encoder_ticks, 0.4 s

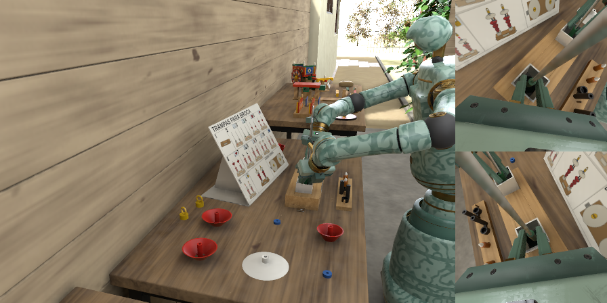R joints 82 -3 -80 72 -127 59 -19, 544 208 835, 17 66 -73, 97 -26 -1, 21. L joints 91 79 -95 90 -67 57 -85, 539 397 830, 35 -58 -74, -87 -50 -2, 20. Torso joints 216. Base. Camera 425 1588 1344, 29 -90 -33, -95 -31 -2
2982,2014,1136,2868,605,2717,1831,21,3088,2947,965,3073,1288,2700,1078,20,216,0,0,2048

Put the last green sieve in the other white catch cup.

3020,2095,1149,2995,604,2767,1871,21,3131,3020,998,3092,1251,2814,1050,21,217,0,0,2049
